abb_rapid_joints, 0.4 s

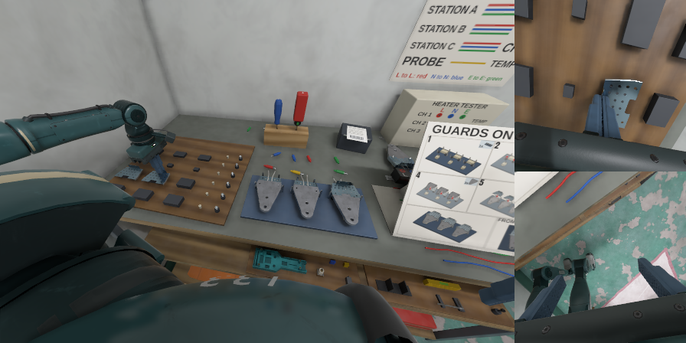R joints 67 77 -59 127 91 -99 48, 346 -319 109, 0 0 -100, 0 -100 0, 110. L joints 83 98 -92 97 89 -80 -74, 326 566 39, 1 1 -100, -96 -29 -1, 0. Torso joints 368. Base. Head 29 43. Camera 101 41 451, 64 36 -68, 49 -87 0
T_ROB_R: MoveAbsJ [66.8,76.9,-59.3,126.5,90.6,-99.5,48.4], vmax, fine, tool0;
T_ROB_R: g_MoveTo 110.0;
T_ROB_L: MoveAbsJ [83.0,97.8,-92.0,96.9,89.4,-80.3,-74.2], vmax, fine, tool0;
T_ROB_L: g_MoveTo 0.1;
Set_torso [367.7];
Set_base [0.0,0.0,0.0];
Set_head [29.4,43.0];

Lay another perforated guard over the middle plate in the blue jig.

T_ROB_L: MoveAbsJ [84.1,98.2,-89.2,97.6,89.7,-84.3,-73.9], vmax, fine, tool0;
T_ROB_L: g_MoveTo 0.0;
